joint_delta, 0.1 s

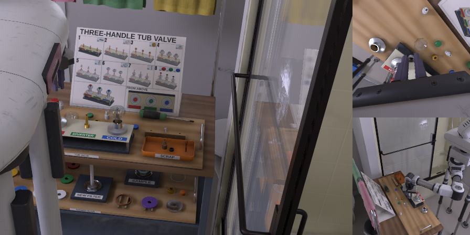R joints -45 101 86 111 79 90 -112, 688 -93 1003, 0 0 -100, 71 -71 0, 14. Torso joints 670. Base. Camera -644 -339 1700, 85 -10 -52, -8 -99 7

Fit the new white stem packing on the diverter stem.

R532502492548491500420498 T499 B500500500
